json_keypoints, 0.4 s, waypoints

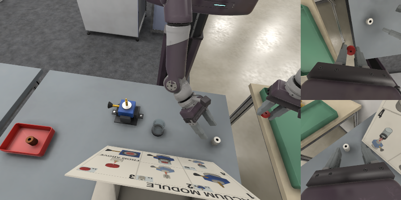R 524 99 921, 44 69 -58, 84 -53 0, 62. L 479 267 1016, 0 -1 -100, -37 -93 1, 26. Base. Camera 802 -111 1449, -58 -3 -82, -14 99 6
{"right": {"points": [471.2, 16.2, 990.0, 489.2, 120.8, 920.7, 558.3, 77.0, 920.9]}, "left": {"points": [478.6, 268.2, 1136.3, 470.3, 245.9, 1016.4, 487.1, 288.6, 1016.1]}, "base": [0.0, 0.0, 0.000]}

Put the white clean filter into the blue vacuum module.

{"right": {"points": [465.4, 46.7, 956.8, 476.3, 153.1, 888.7, 548.2, 114.0, 888.3]}, "left": {"points": [478.9, 268.3, 1136.1, 475.2, 258.0, 1016.2, 482.6, 276.7, 1016.1]}}
